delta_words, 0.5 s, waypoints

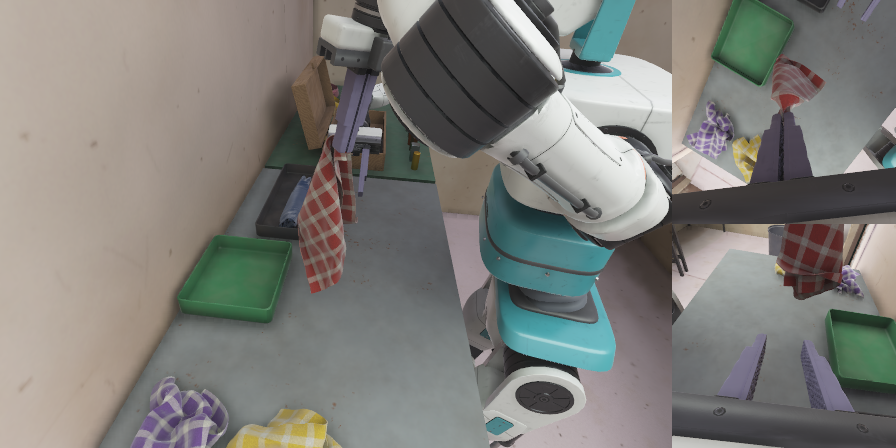R 49 446 761, -10 50 -86, -99 0 11, 44. L 22 237 544, -19 98 2, 84 15 51, 2. Base. Camera 624, 2 58 81, 100 -4 0

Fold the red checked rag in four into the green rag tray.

R left 15 up 18 near 23 tipaway 0 open 3 L right 3 down 8 tipaway 4 ccw 21 tipright 1 close 2 B500500500
